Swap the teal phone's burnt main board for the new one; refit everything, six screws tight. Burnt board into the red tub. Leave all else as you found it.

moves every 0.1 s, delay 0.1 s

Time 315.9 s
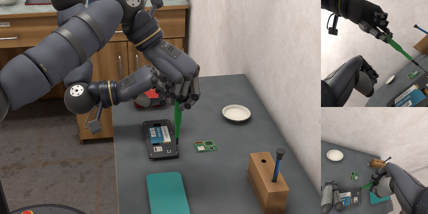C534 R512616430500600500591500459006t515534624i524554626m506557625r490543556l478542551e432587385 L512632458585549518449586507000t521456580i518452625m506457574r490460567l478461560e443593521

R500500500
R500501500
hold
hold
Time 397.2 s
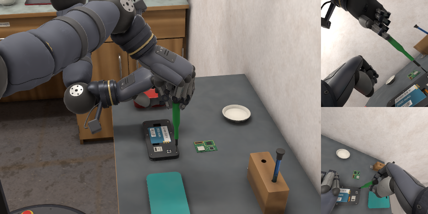C534 R511617428504600501598497479002t516535624i516558625m506545563r490543556l478542550e443564363 L512632458585549518449586507000t521456580i518452625m506457574r490460567l478461560e443593521

R500506498500488501500
R500506497500486501500
R500506498500487500500e497489489
R500506499500491500500e499493494
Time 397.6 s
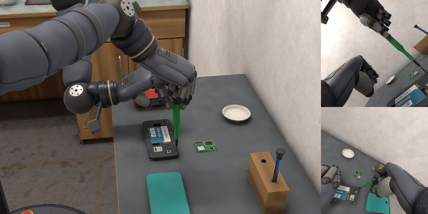C534 R511617428504600502600496496002t516535624i516558625m506545563r490543556l478542550e442560359 L512632458585549518449586507000t521456580i518452625m506457574r490460567l478461560e443593521

hold
hold
hold
R500506498500494501500
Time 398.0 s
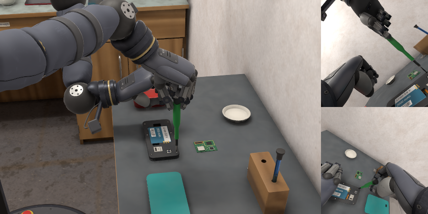C534 R511617428504600502600496500002t516535624i516558625m506545563r490543556l478542550e442559359 L512632458585549518449586507000t521456580i518452625m506457574r490460567l478461560e443593521

R500506498500489501500
R500506498499486501500
R500505499499487501500
R501505499500492501500
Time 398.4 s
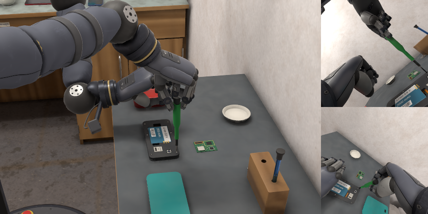C534 R511617428503600502599497515002t516535624i516558625m506545563r490543556l478542550e441557356 L512632458585549518449586507000t521456580i518452625m506457574r490460567l478461560e443593521

hold
hold
hold
R499506499500493500500
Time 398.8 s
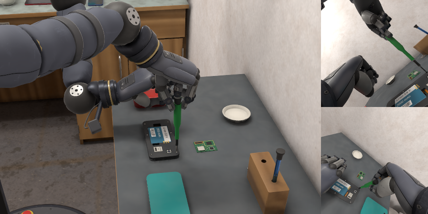C534 R512617428503600503598497520002t516535624i516558625m506545563r490543556l478542550e441555356 L512632458585549518449586507000t521456580i518452625m506457574r490460567l478461560e443593521

R500506499500488500500
R501506499499486501500
R501505499499487501500
R500505499500491501500
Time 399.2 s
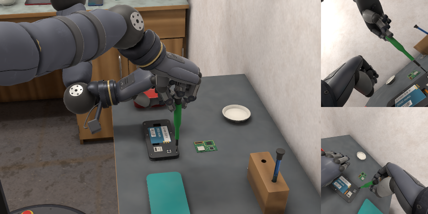C534 R512617428502600503593497537002t516535624i516558625m506545563r490543556l478542550e441552354 L512632458585549518449586507000t521456580i518452625m506457574r490460567l478461560e443593521

hold
hold
hold
R500506499499494500500
